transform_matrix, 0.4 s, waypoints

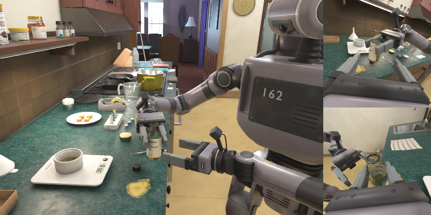R 427 -258 128, 48 83 -28, 87 -49 1, 48. L 392 -205 110, 29 -95 -8, -96 -29 -1, 94. Camera 858 239 468, -64 -70 -33, -74 67 2
right matrix: 0.131 0.870 0.476 0.427 0.248 -0.493 0.834 -0.258 0.960 0.009 -0.280 0.128; gripper: 0.048
left matrix: 0.018 -0.957 0.289 0.392 -0.077 -0.289 -0.954 -0.205 0.997 -0.006 -0.079 0.110; gripper: 0.094

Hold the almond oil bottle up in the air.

right matrix: 0.133 0.869 0.476 0.427 0.247 -0.494 0.833 -0.258 0.960 0.007 -0.281 0.128; gripper: 0.039
left matrix: 0.013 -0.938 0.346 0.395 -0.004 -0.346 -0.938 -0.210 1.000 0.011 -0.008 0.102
